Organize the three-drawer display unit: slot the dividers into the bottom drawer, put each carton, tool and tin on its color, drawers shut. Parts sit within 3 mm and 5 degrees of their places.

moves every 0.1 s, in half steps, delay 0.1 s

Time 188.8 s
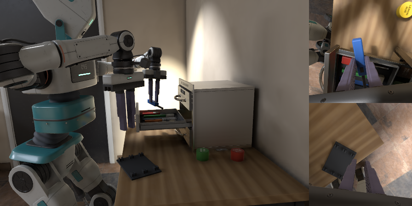C512 R476556424501600500433500426022e420502375 L497562553495599488587511549023e461515622

L502512411509408493500
L503516415505412491500
L504518422504418491500e551496428
L504520433502430490500
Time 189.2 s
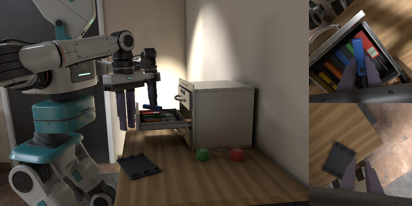C512 R476556424501600500433500426022e420502375 L497565534506600496537502593023e475515608

L506520445502442490500
L503522465500462494500
L502524484499482497500
L500516496498494499500
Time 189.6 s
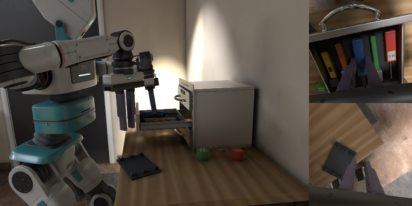C512 R476556423501600500433500426022e420503375 L498569522513599502496499600023e482515595

hold
L500500500
hold
hold
L498504499501498498500
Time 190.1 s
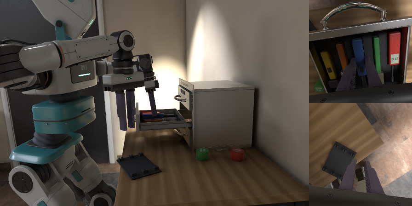C512 R476556424501600500433500426022e420503375 L498571521513599501493500600023e482516594

L498508499
L498510499
L500510500
L499512502
